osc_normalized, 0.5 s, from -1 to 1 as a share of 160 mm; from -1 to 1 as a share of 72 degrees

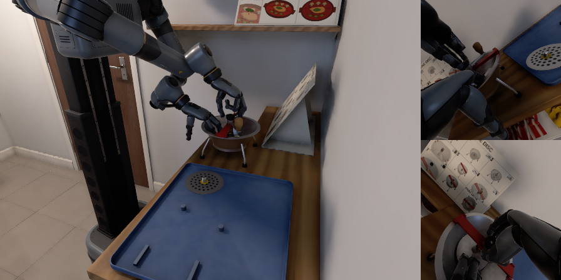R 529 99 151, -2 -1 -100, 93 36 -2, 34, tips 18 22 123, 26 71 124, 6 72 125, -13 40 62. L 442 57 57, 17 4 -99, -95 -26 -17, 96, tips 17 13 122, 29 -107 123, 6 -107 124, -18 -107 121. Base. Camera 901 -637 467, -47 76 -45, 85 52 -1

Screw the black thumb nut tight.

[-0.016, -0.012, -0.015, 0.007, 0.005, 0.595, 0.27, 0.000, 0.000, 0.000, 0.000, 0.000, 0.000, 0.000, 0.000, 0.000, 0.002, -0.001, 0.013, 0.000, 0.000, 0.000, 0.000, 0.000, 0.000, -1.00, 0.000, 0.000, 0.000, 0.000, 0.000, 0.000, 0.000, 0.000, 0.000, 0.000, 0.000, 0.000, 0.000, 0.000, 0.000]
